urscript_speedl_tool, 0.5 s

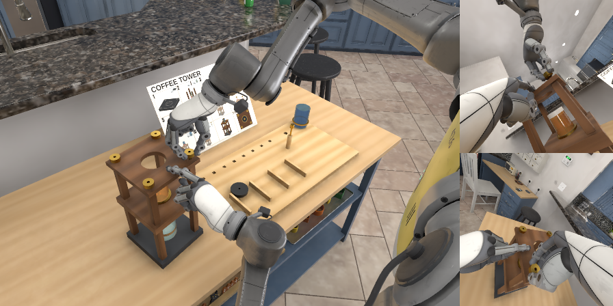R -83 507 595, 0 100 0, -98 0 -18, 15, tips 16 34 134, 26 65 135, 7 67 136, -12 46 60. L -105 585 524, -75 49 44, 43 87 -24, 0, tips 27 -85 102, 31 -119 131, 5 -44 70, -11 -40 63. Base. Camera 836, 2 65 76, 100 -2 0

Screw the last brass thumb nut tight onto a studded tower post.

speedl(in_tool([0.000, 0.000, 0.009, 0.00, 0.00, 0.00]), a=5) # right
rq_move(253) # right
set_thumb([-0.002, -0.016, 0.004]) # right
set_index([0.003, 0.008, 0.002]) # right
set_middle([-0.001, 0.007, 0.002]) # right
set_ring([0.000, 0.000, 0.000]) # right
speedl(in_tool([0.000, 0.000, 0.000, 0.00, 0.00, 0.00]), a=5) # left
rq_move(255) # left
set_thumb([0.000, 0.000, 0.000]) # left
set_index([0.000, 0.001, 0.002]) # left
set_middle([0.000, 0.000, 0.000]) # left
set_ring([0.000, 0.000, 0.000]) # left
set_base([0.000, 0.000, 0.000])
